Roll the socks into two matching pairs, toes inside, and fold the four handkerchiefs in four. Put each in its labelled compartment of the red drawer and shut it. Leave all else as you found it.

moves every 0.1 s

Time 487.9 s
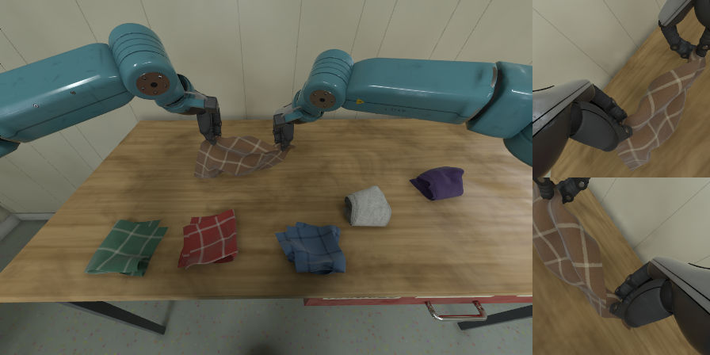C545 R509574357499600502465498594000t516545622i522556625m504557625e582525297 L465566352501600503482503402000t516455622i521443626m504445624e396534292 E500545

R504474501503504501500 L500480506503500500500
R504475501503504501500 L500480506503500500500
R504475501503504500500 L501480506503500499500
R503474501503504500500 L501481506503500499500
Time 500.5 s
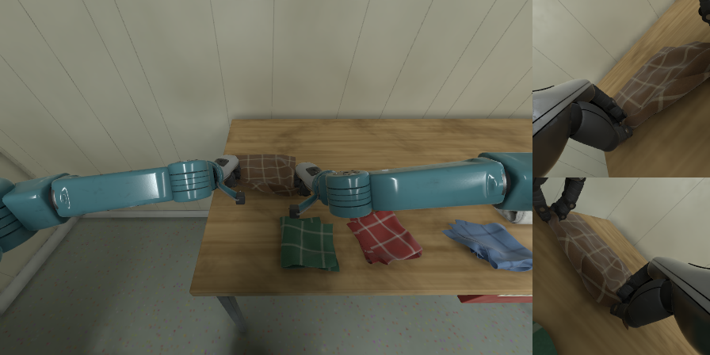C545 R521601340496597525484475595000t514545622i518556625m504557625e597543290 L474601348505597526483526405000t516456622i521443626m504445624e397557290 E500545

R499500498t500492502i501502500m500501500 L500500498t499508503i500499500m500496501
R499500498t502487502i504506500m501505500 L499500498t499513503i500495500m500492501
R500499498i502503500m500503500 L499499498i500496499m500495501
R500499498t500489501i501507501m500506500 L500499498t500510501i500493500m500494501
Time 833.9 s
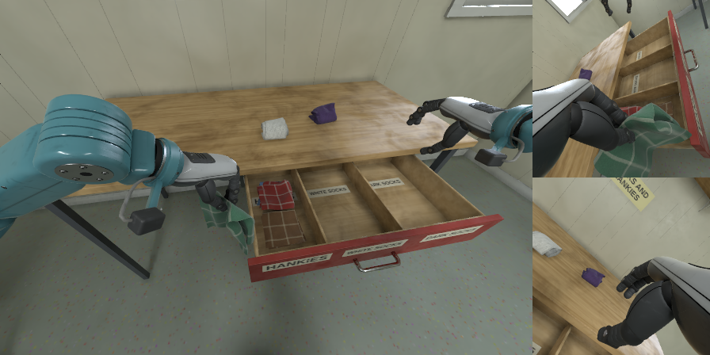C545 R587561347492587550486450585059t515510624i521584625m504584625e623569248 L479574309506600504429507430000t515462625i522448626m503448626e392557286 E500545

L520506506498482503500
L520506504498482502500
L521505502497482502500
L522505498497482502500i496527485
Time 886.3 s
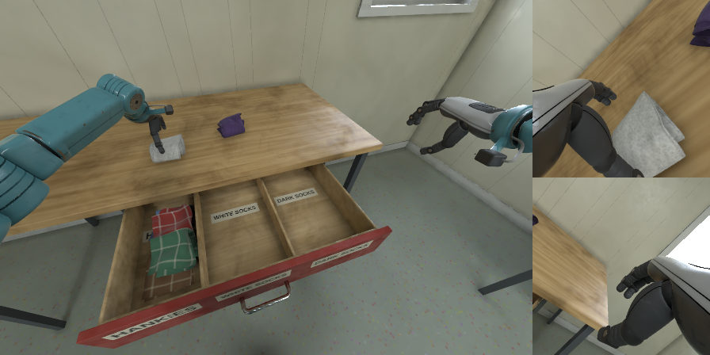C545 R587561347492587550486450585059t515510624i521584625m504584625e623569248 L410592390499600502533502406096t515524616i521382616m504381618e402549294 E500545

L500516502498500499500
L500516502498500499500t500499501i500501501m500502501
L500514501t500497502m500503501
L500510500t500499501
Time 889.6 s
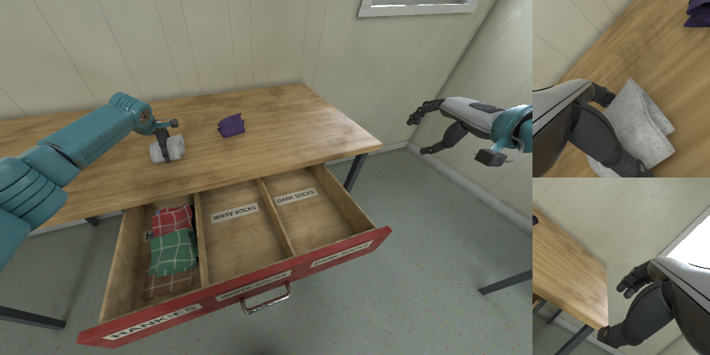C545 R587561347492586550486450585059t515510624i521584625m504584625e623569248 L410602391500600500533500406096t515513622i521393623m504392624e405553295 E500545

Lt500500501i500500501m500501501
Lt500498500i500501500
Lt500497501i500502501m500502501
Lt500498501i500503501m500503500
Lt500500501i500500501m500501500
Lt500498501i500502501m500501501
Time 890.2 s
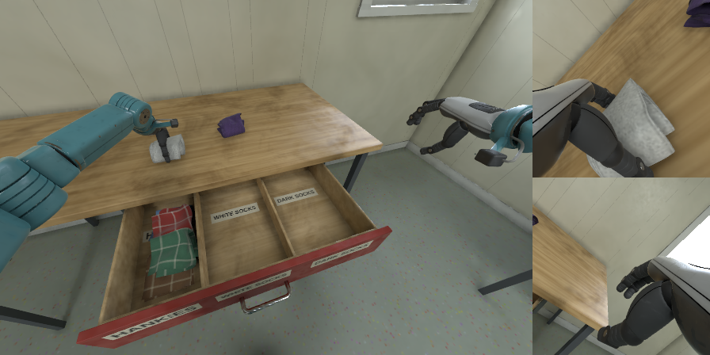C545 R587561347492586550486450585059t515510624i521584625m504584625e623569248 L410602391500600500533500406096t515511623i521395624m504394625e405553295 E500545

Lt500500501i500501501m500501501
hold
Lt500498501i500503501m500503500
Lt500494502i500499500m500499500
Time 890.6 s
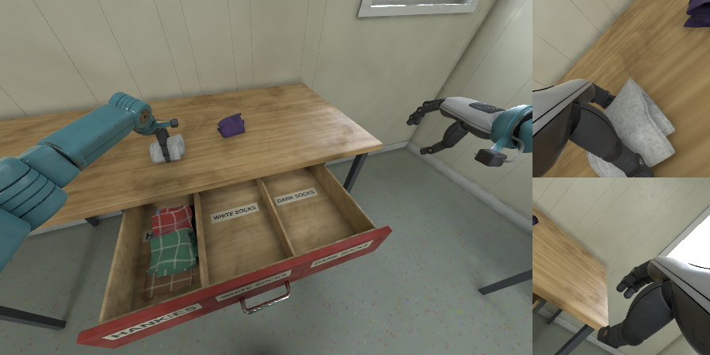C545 R587561347492586550486450585059t515510624i521584625m504584625e623569248 L410602391500600500533500406096t515510624i521397625m504396626e405553295 E500545

Lt500492502i501500500m500501500
Lt500493501
Li500502501
Lm500501500
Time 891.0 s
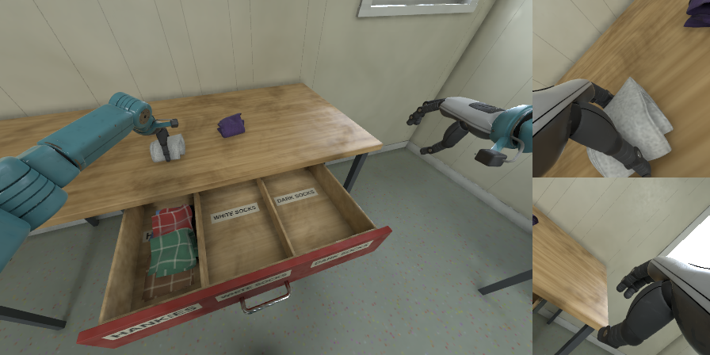C545 R587561347492586550486450585059t515510624i521584625m504584625e623569248 L410602391500600500533500406091t515503625i521397625m504396626e405553295 E500545

hold
hold
hold
hold
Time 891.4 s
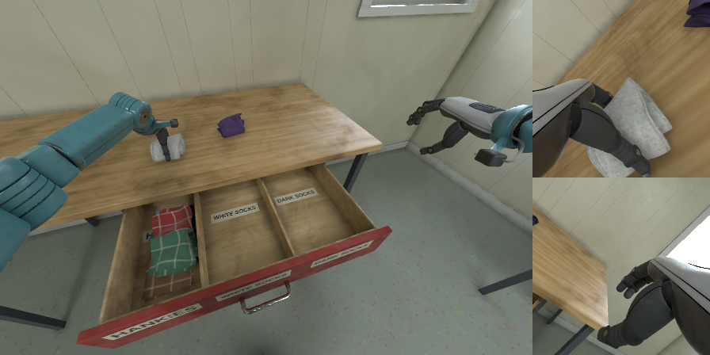C545 R587561347492586550486450585059t515510624i521584625m504584625e623569248 L410602391500600500533500406088t515501626i521400626m504397626e405553295 E500545

hold
Lm500501500
Lt500499500i500499500m500502500
hold
Lt500498500
Li500501500m500501500
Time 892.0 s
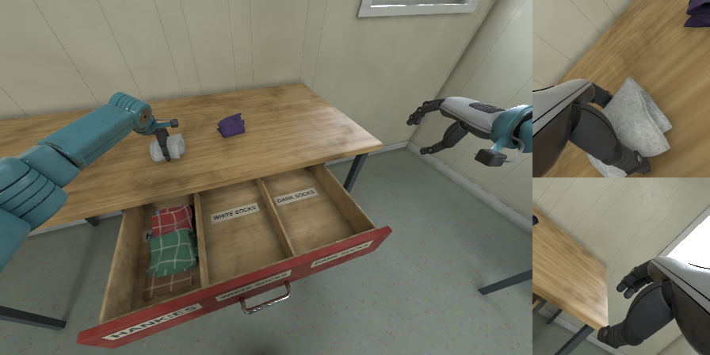C545 R587561347492586550486450585059t515510624i521584625m504584625e623569248 L410602391500600500533500406085t516499625i521400626m504399626e405553295 E500545

hold
Lt500498500i500501500m500502500
Li500501500
hold
Lt499499500i500501500m500501500
Li500501500m500501500
Lt500499500
Lm500501500
Lt500499500i500501500m500501500
Lt500499500
Lm500501500
Lt500499500
Lt500499500m500501500
Li500501500
Lt500499500m500501500
hold
hold
Lt500499500m500501500
hold
Li500501500
Lt500499500
Lm500501500
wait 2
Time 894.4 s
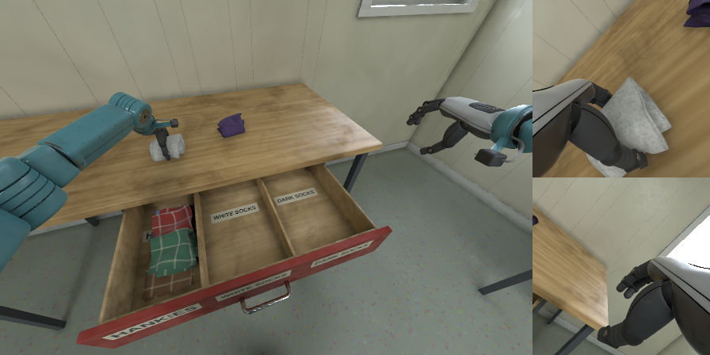C545 R587561347492586550486450585059t515510624i521584625m504584625e623569248 L410602391500600500533500406073t515494625i521407626m504405625e405553295 E500545

Lt500499500
hold
Li500501500
Lm500501500
hold
Lt500499500
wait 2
Lt500495500i500503500m500502500
Lt500490500i500506501m500503500
Lt500490499i500506500m500504500
Lt500492499i500506500m500504500
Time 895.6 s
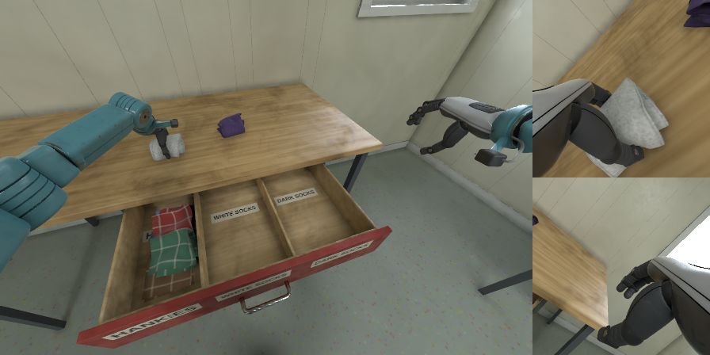C545 R587561347492586550486450585059t515510624i521584625m504584625e623569248 L410602391500600500533500406059t515485625i521413627m504409625e405553295 E500545

Lt500492498i500507499m500506499
Lt500492498i500507499m500508499
Lt500492499i500508499m500508500
Lt500492499i500508499m500508500
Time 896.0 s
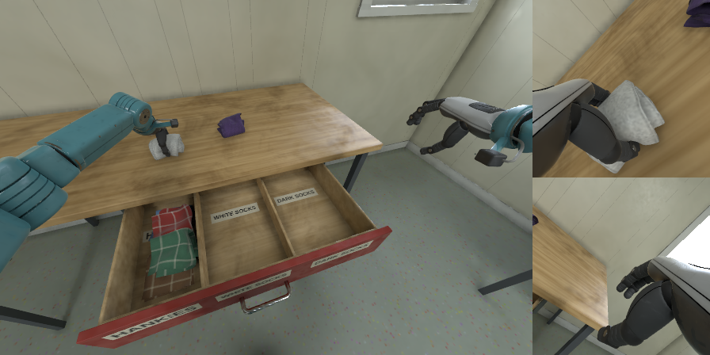C545 R587561347492586550486450585059t515510624i521584625m504584625e623569248 L410602391500600500533500406042t516476623i521421625m504418625e405553295 E500545

Lt500492499i500507499m500507500
Lt500495499i500505499m500506499
Lt500498500i500503500m500504500
Lt500501501i500501500
Lt500502501
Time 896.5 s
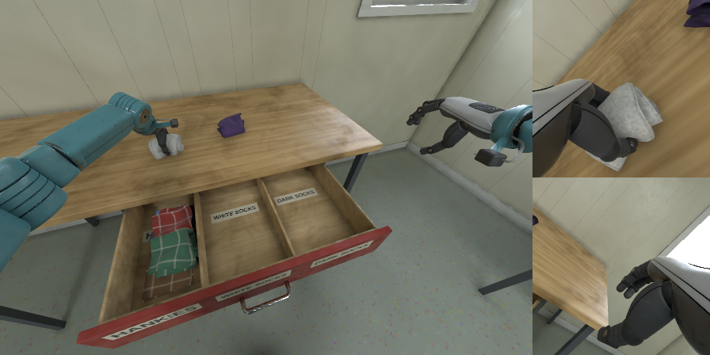C545 R587561347492586550486450585059t515510624i521584625m504584625e623569248 L410602391500600500533500406032t515472623i521426625m504425625e405553295 E500545

Lt500506501i500499500m500499500
Lt500509501i500497501
Lt500510501i500497501m500498501
hold
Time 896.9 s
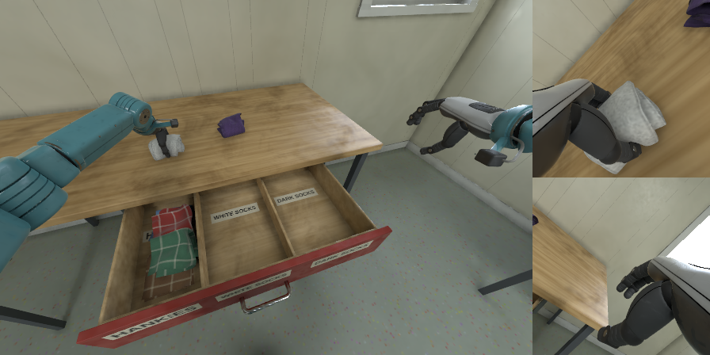C545 R587561347492586550486450585059t515510624i521584625m504584625e623569248 L410602391500600500533500406044t515482625i521423626m504423625e405553295 E500545

hold
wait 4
Lt500495499i500503499m500502499
Lt500490499i500506499m500503499
Lt501486498i500508499m500505499
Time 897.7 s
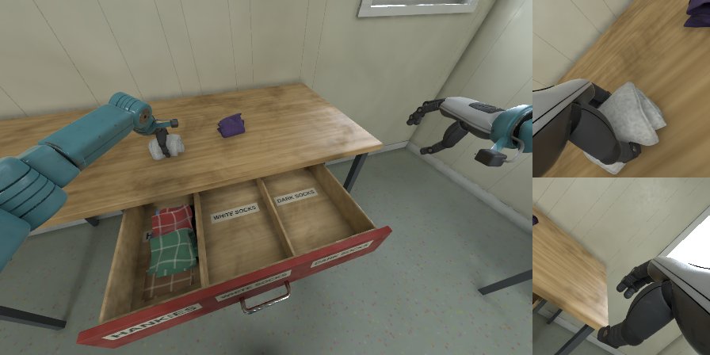C545 R587561347492586550486450585059t515510624i521584625m504584625e623569248 L410602391500600500533500406037t515478624i521427625m504425625e405553295 E500545

Lt501487498i500508499
Lt501490498i500507499m500505499
Lt500493498i500506499m500505499
Lt500497500i500503500
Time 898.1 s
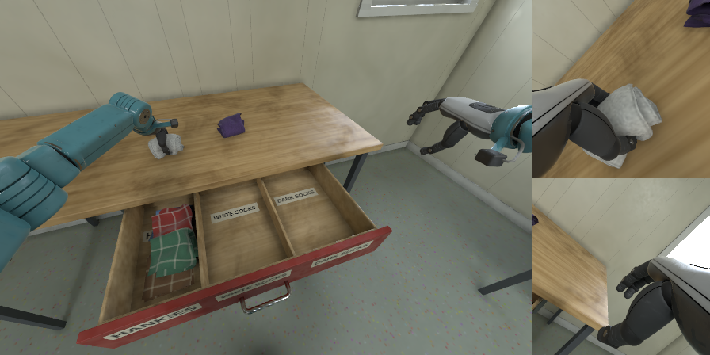C545 R587561347492586550486450585059t515510624i521584625m504584625e623569248 L410602391500600500533500406020t516468622i521434624m505431624e405553295 E500545

Lt500500501i500501500m500502500
L500497500t500502501m500500501
L500493499t500502501m500500501
L500490499i500500501
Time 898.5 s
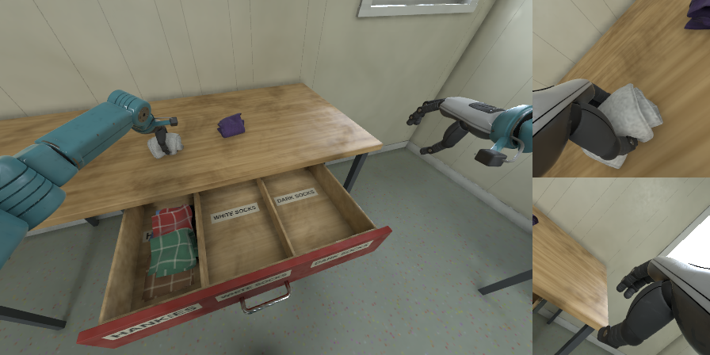C545 R587561347492586550486450585059t515510624i521584625m504584625e623569248 L410600390500600500533500406023t516471624i521434624m505431625e405553295 E500545

L501490499t500501500
L501490499t500501500m500501500
L500489499
L500489500
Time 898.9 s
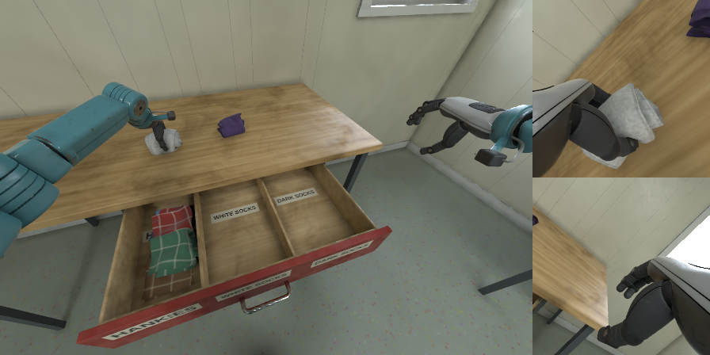C545 R587561347492586550486450585059t515510624i521584625m504584625e623569248 L410596390500600500533500406025t515472624i521433625m505432625e404551295 E500545

L501489500
L501490499e498492500
L500490499e497492500
L500491499
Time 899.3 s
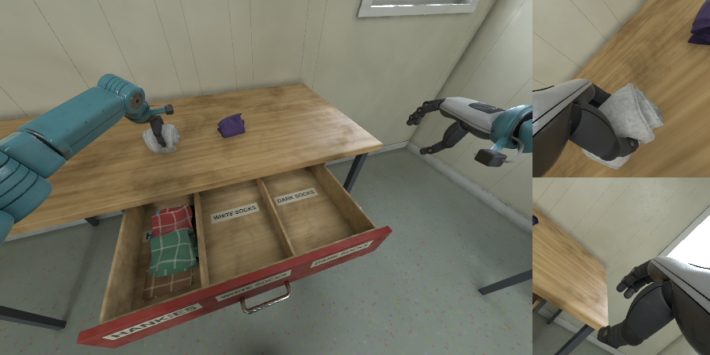C545 R587561348492586550486450585059t515510624i521584625m504584625e623569248 L410591390500600500533500406025t515472624i521433625m505432625e403548295 E500545

hold
L500499500
hold
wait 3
L502492496
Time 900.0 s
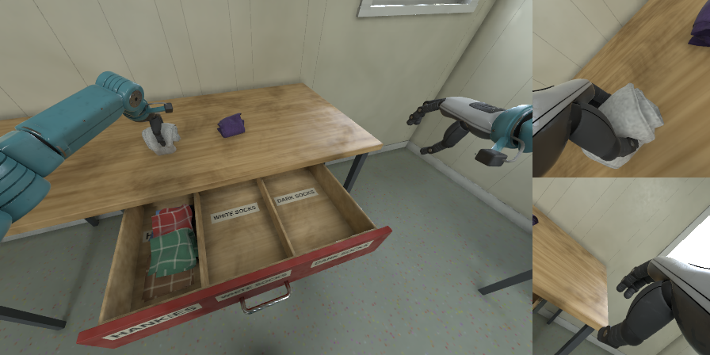C545 R587561347492586550486450585059t515510624i521584625m504584625e623569248 L410591390500600500533500406025t515472624i521433625m505432625e403548295 E500545

L505485493
L507480491
L509481490
L511483489
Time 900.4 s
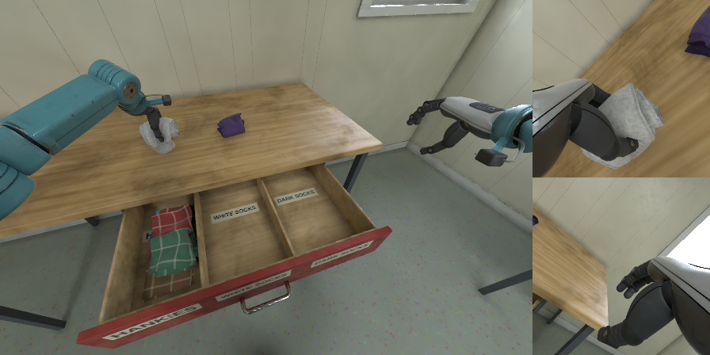C545 R587561347492586550486450585059t515510624i521584625m504584625e623569248 L413584386500600501533500406025t515472624i521433625m505432625e399545293 E500545

L512486488
L513489487
L516493486
L519495485499501500500
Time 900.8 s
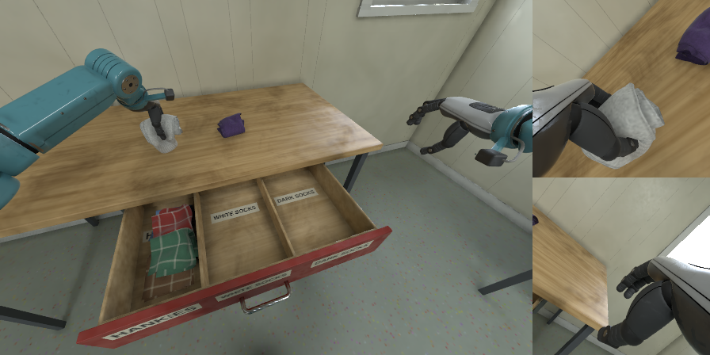C545 R587561347492586550486450585059t515510624i521584625m504584625e623569248 L419579380500600501534500406025t515472624i521433625m505432625e396545292 E500545

L522495484
L525495484500501500500
L527496484500501500500e500497500
L528497483
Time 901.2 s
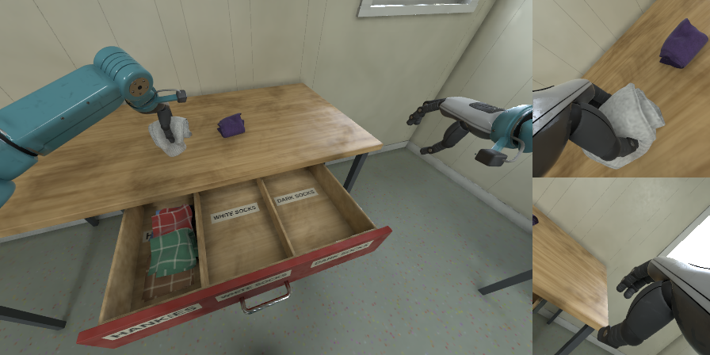C545 R587561347492586550486450585059t515510624i521584625m504584625e623569248 L429577374500600501532501405025t515472624i521433625m505432625e395544291 E500545

L529497482499501500500
L530498481
L529499481
L528499480500501500500
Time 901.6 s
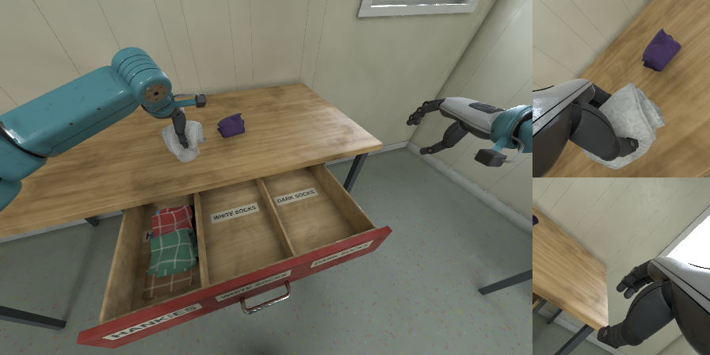C545 R587561348492587550486450585059t515510624i521584625m504584625e623569248 L441576365500600500531500405025t515472624i521433625m505432625e397545292 E500545

L527500479
L527502477
L527504476e507501504
L527505476e507501504
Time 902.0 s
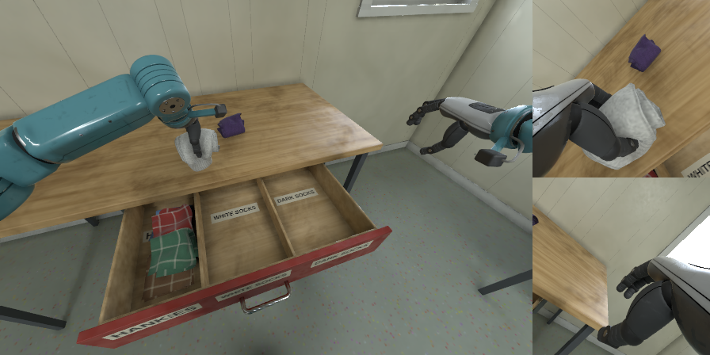C545 R587561348492587550486450585059t515510624i521584625m504584625e623569248 L453577356500600501531501405025t515472624i521433625m505432625e400546294 E500545

L526506476e509503505
L524508477e510505505
L522509479e510506504
L518510481e508506503
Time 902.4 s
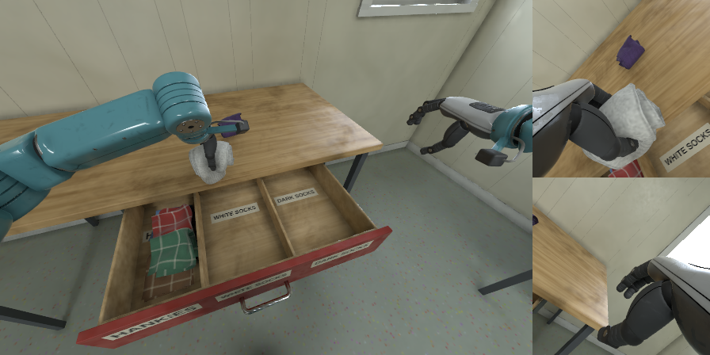C545 R587561347492586550486450585059t515510624i521584625m504584625e623569248 L463580346500600501531501405025t515472624i521433625m505432625e404548296 E500545

L514512484
L512518486499500500500
L510522488
L508526490
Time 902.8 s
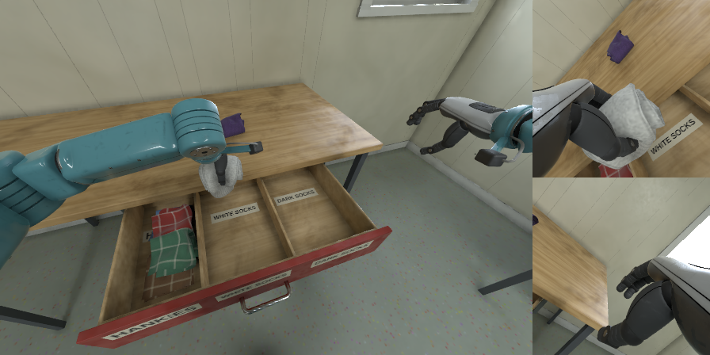C545 R587561347492587550486450585059t515510624i521584625m504584625e623569248 L468587339500600500531500405025t515472624i521433625m505432625e406552296 E500545

L505528493
L503527495
L502525497
L501523499e499509497
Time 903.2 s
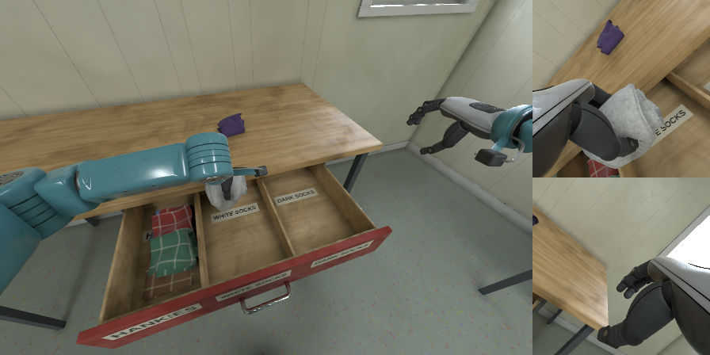C545 R587561347492586550486450585059t515510624i521584625m504584625e623569248 L470599337500600500531500405025t515472624i521433625m505432625e407558295 E500545

L500523499e499508497
L500521499e499508497
L500518499
L500510500
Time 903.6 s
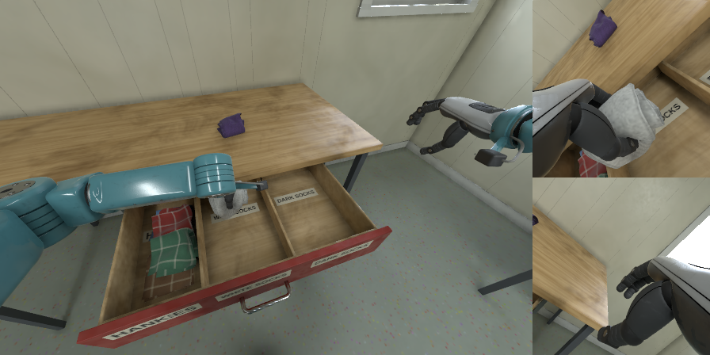C545 R587561348492586550486450585059t515510624i521584625m504584625e623569248 L470608337500600500531500405025t515472624i521433625m505432625e407562294 E500545

hold
L500501500
hold
L500500500
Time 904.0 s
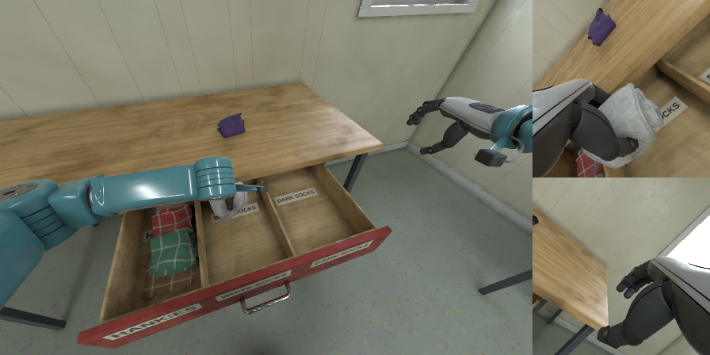C545 R587561348492586550486450585059t515510624i521584625m504584625e623569248 L470609337500600500531500405025t515472624i521433625m505432625e407562294 E500545

hold
L500500500
L500504500
L500509500
L500512500
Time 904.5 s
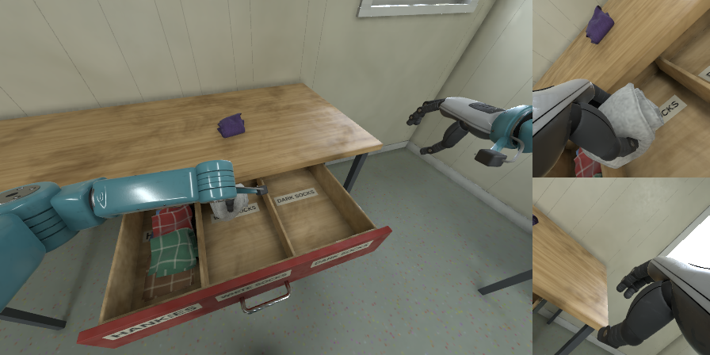C545 R587561348492586550486450585059t515510624i521584625m504584625e623569248 L470611337500600500531500405025t515472624i521433625m505432625e407563293 E500545

L500512499
L500513499
L500515499
L500515499
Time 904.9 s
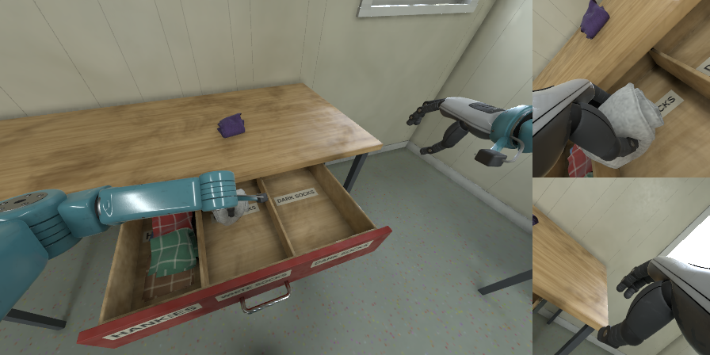C545 R587561348492586550486450585059t515510624i521584625m504584625e623569248 L470617337500600500531500405025t515472624i521433625m505432625e407566292 E500545

L501515498
L502515496
L502515494
L503515491e501506498
